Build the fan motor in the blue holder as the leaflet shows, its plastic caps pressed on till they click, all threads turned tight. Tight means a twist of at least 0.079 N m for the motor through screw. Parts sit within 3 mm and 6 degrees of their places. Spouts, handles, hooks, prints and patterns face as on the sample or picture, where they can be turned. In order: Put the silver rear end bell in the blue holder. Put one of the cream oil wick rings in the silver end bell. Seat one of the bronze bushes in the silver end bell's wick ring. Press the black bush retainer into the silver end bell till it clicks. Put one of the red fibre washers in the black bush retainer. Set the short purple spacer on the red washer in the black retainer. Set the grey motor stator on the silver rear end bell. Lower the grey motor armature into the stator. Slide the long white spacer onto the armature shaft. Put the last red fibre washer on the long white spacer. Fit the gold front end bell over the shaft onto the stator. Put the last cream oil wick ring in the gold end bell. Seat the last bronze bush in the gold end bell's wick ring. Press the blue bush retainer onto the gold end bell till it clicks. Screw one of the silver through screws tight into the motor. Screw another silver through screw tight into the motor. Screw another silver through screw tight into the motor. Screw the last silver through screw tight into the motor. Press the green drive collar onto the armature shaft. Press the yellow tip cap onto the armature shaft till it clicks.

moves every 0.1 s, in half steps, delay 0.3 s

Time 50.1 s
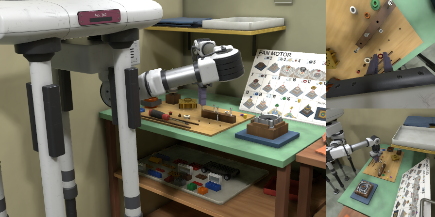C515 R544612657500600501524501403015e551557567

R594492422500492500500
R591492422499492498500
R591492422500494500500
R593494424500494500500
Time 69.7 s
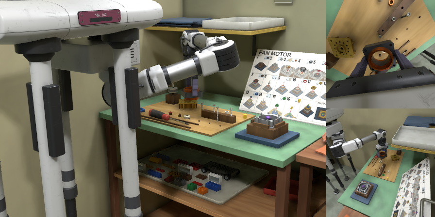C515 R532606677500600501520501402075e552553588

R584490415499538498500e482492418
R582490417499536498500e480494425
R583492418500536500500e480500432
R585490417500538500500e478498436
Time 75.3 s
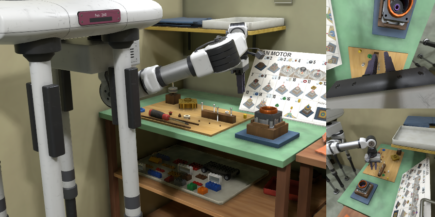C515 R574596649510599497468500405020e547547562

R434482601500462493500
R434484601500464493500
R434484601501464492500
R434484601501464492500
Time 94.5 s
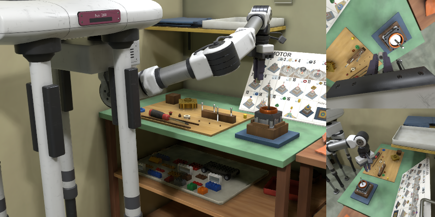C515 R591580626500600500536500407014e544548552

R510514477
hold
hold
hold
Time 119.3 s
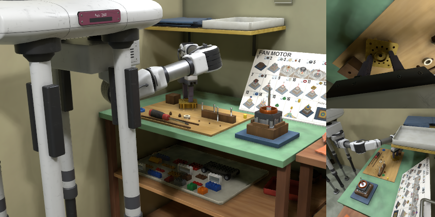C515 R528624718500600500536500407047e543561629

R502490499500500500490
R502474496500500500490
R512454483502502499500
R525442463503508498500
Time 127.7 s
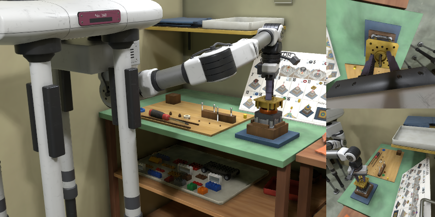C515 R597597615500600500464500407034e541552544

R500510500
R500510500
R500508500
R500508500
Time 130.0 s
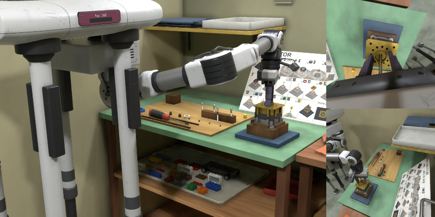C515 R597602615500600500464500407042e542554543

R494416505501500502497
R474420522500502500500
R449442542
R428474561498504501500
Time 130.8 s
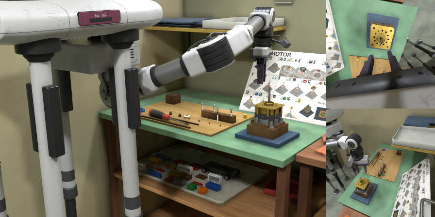C515 R588583622500600500462500407039e540544547

R420546569501508502500
R420546567
R421546568500506500500e526524540
R421546568500506500500e529530548
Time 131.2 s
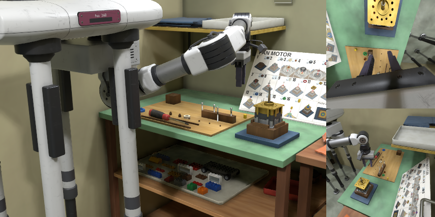C515 R572589636500600500458500409039e542544551

R421546568500508500500
R421544568500506500500
R420544569500506500500
R420546569501506502500
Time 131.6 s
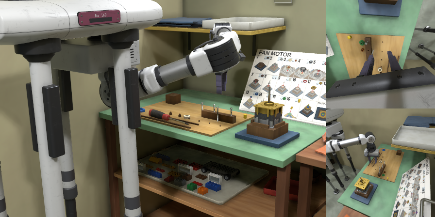C515 R554600651500600500454500411039e547548562

R421546568501506502500
R426544565500506500500
R433544557502506499500
R452550542
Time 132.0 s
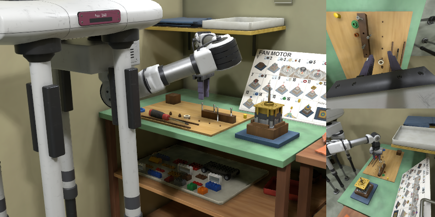C515 R539608663500600499450499413039e550548573

R473556524501504502500
R490550510
R497538502
R500520500
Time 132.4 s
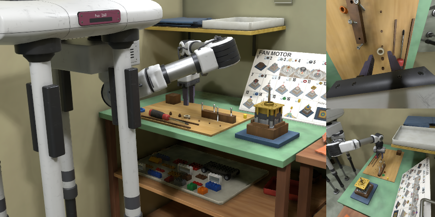C515 R526617674500600500447500415039e551550587

hold
hold
R500502500
R502512499
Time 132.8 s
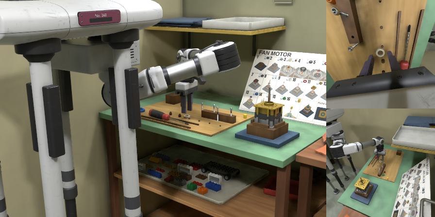C515 R525625675499600500446499416039e552554589

R502524499
R502526499
R500520500
R500510500
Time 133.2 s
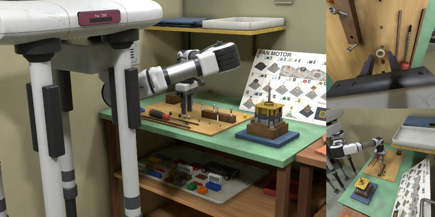C515 R525626675499600500446500416039e552554590

hold
hold
R500500500500500500497
hold
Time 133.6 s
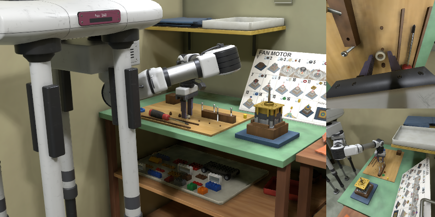C515 R525630675499600500446500416039e553556590

hold
R500500500500500500497
R500500500500500500497
hold
R500500500500500500497
hold
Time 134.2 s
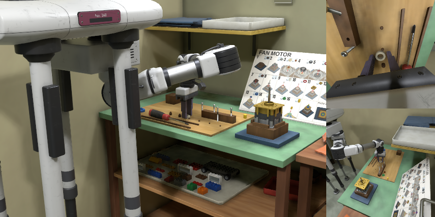C515 R525630675499600500446500416033e553556590

R500500500500500500497
hold
R501500502500500500497
hold
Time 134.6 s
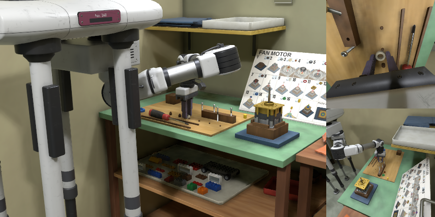C515 R525630675499600500446499416028e553556590

R500492500
R499474498500500500497
R500450497502498499500
R503428498500494500500
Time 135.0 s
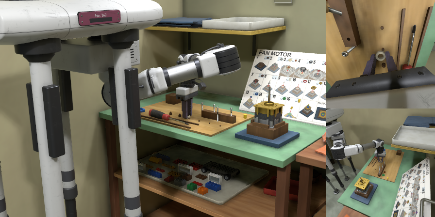C515 R525630675499600500446499416027e553556590

R518420484500488500500
R545424463500482500500
R567436443500478500500
R577446433498474501500
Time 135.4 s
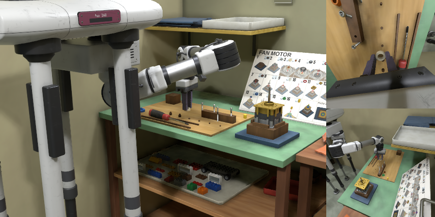C515 R525619675499600500448500414027e552552588

R580452431498474501500
R580454431500474500500
R582454429500474500500
R580456431499474498500
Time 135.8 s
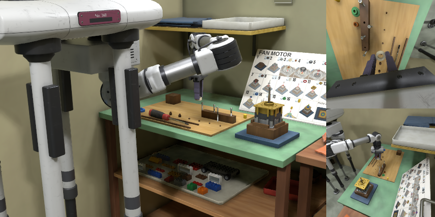C515 R539607664499600500463500407027e550549575

R580456431499474498500
R580456431500474500500
R580454431498474501500
R580454431498476501500
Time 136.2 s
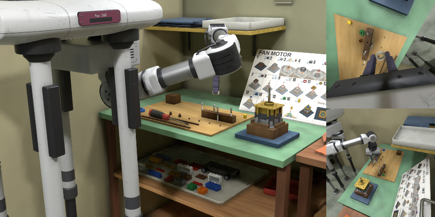C515 R555597650500600500480500402027e548550561

R580454431499476498500
R580456431500474500500
R580460431500474500500e488490481
R578466435500476500500e481470485
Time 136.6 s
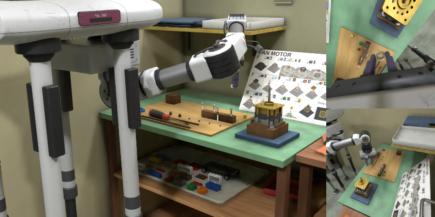C515 R571588636499600500497500400027e545551553

R572476437499478498500e483470488
R563486447499480498500e491484495
R549502459500486500500e499504496
R534512472500492500500e502512496
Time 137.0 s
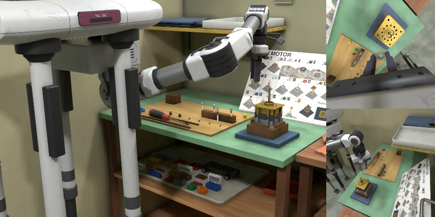C515 R587581622499600500514500401027e542549548

R518514484
R508510494
hold
hold
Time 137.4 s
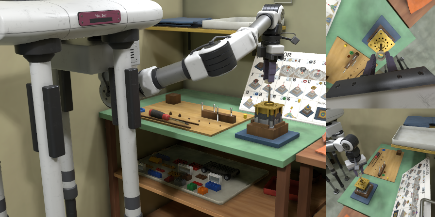C515 R596581615499600500523500403027e542549547

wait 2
R500504500
R500508500
R500510500
R501510502
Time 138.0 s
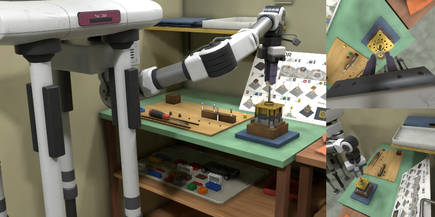C515 R597582615500600500523500403027e542549547

R501510502
R500512500
R500512500
R500512500
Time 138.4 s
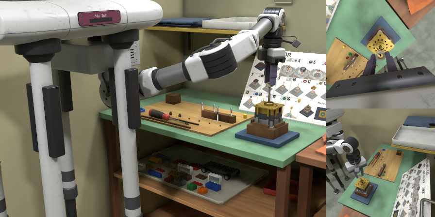C515 R597583615500600500522500403027e542550547

R500512500
R500512500
R500512500
R500512500
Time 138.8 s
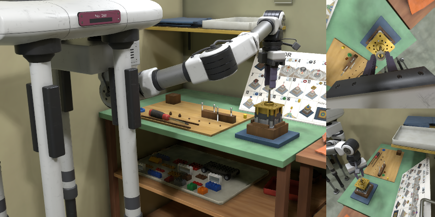C515 R597586615500600500522500403027e542551546

R500514500
R500514500
R500512500
R500512500
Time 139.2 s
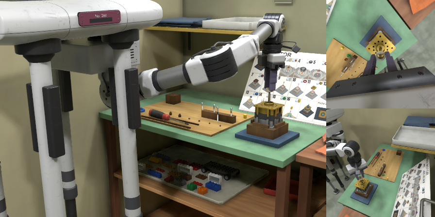C515 R597588615500600500522500403027e542552546

R500512500
R500512500
R500512500
R500512500
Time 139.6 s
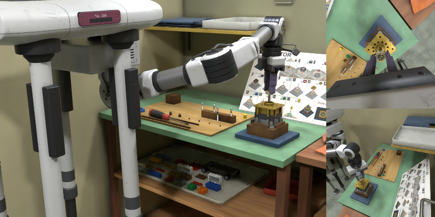C515 R597591615499600500522500403027e542553545

R500512500
R500512500
R500512500
R500512500
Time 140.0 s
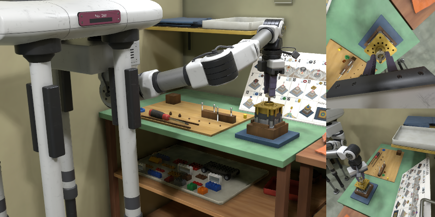C515 R597593615500600500523500403027e543555545

R500512500
R500512500
R500512500
R500512500
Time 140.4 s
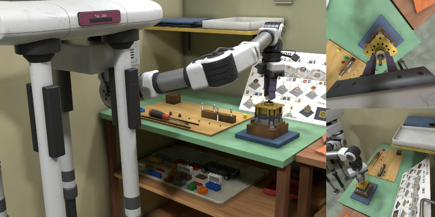C515 R597596615499600500523500403027e543556544

R502514499
R502514499
R500510500
hold
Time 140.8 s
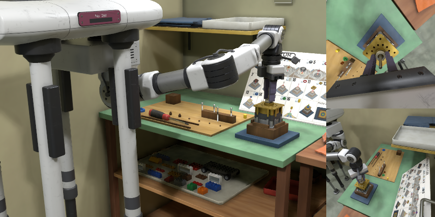C515 R597598615500600500523500403027e543557544

R500500500
hold
hold
hold
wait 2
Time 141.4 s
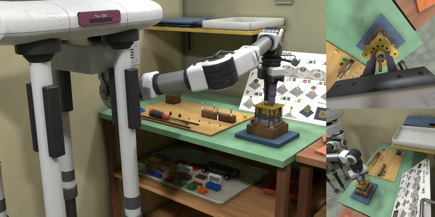C515 R597600615500600500523500403027e543558544

R500500500500500500506
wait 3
R500494500
R500474500
R498448501
R498420504
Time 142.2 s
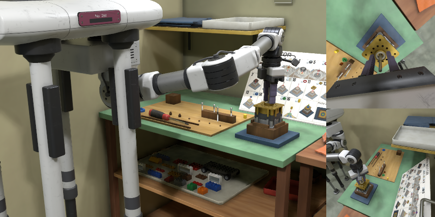C515 R597600615500600500523500403033e543558544

R491414517500498500497
R472436549500490500500
R455474580500482500500
R448514596499478498497
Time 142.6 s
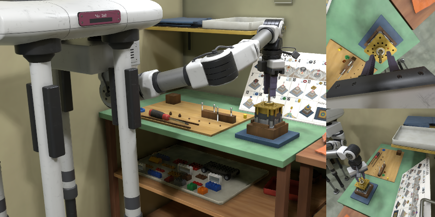C515 R597591615500600500522500403033e542553545

R448542596500478500500
R448558593500478500497
R450564589500478500500
R452564588500476500496
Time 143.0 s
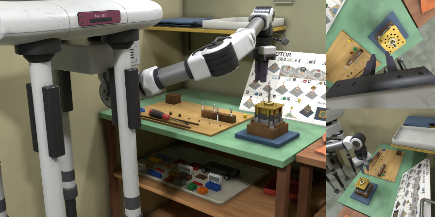C515 R588585630500600500534499406027e546550555

R452566588501476502500
R453564589501476502500
R452564588500478500500
R453562584500478500500
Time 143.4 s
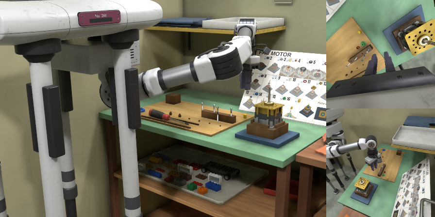C515 R578597648500600499548499412020e551556565

R459564575502480499500
R472566552502482499500
R484566528502486499500
R495554509500490500500
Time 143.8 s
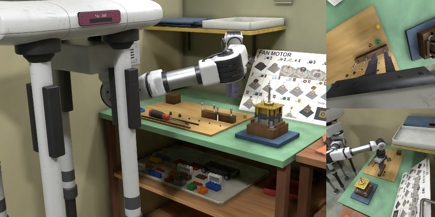C515 R569608664500600499560499420020e553560575

R500538503
R503520500
hold
hold
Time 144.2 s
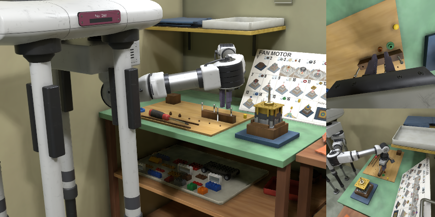C515 R565621671500600499568499427020e555566581

hold
R501510502
R501522504
R501528504
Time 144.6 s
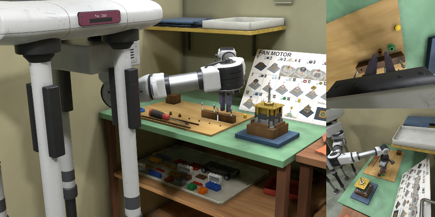C515 R565624671500600499568499427020e555568581

R501524502
R502518499
R500514500
hold
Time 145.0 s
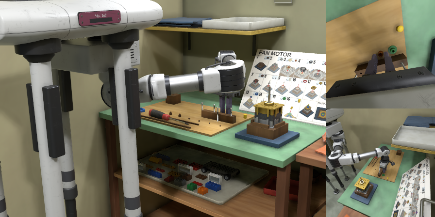C515 R566628671500600499568499427020e555570581

hold
hold
R500500500500500500479
hold
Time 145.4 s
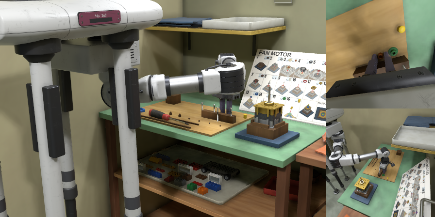C515 R566630671500600499568499427020e555571581

hold
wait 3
R500492500
R500476500
R499452498
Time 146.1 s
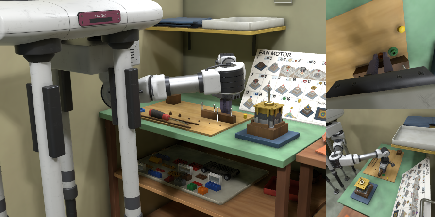C515 R566630671500600499568499427015e555571581

R499428498501504502500
R508416484500508500500
R522414460500512500500
R534422436500514500500
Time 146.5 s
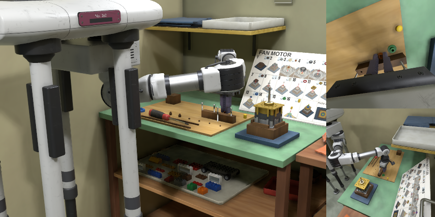C515 R565622671500600500568500426015e555567581

R541430423500516500500
R545438417500516500500
R545438415498516501500
R545440415498516501500
